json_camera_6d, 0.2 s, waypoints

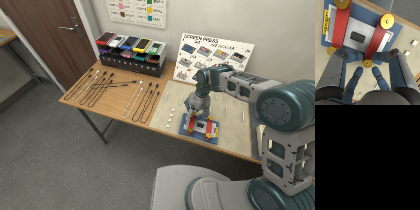R 201 43 759, 0 60 80, -74 -54 40, 40, tips 0 -29 157, 30 0 157, 0 30 157, -30 0 157. Base. Camera 689, 0 -60 -80
{"arm": {"position": [0.201, 0.043, 0.759], "rotation": [-0.670, 0.595, -0.443, -0.742, -0.537, 0.401], "gripper": 0.040, "thumb": [0.000, -0.029, 0.157], "index": [0.030, 0.000, 0.157], "middle": [0.000, 0.030, 0.157], "ring": [-0.030, 0.000, 0.157]}, "base": [0.000, 0.000, 0.000]}

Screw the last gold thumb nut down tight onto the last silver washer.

{"arm": {"position": [0.201, 0.043, 0.759], "rotation": [-0.192, 0.787, -0.587, -0.981, -0.154, 0.115], "gripper": 0.040, "thumb": [0.000, -0.030, 0.157], "index": [0.030, 0.000, 0.157], "middle": [0.000, 0.030, 0.157], "ring": [-0.031, 0.000, 0.157]}, "base": [0.000, 0.000, 0.000]}
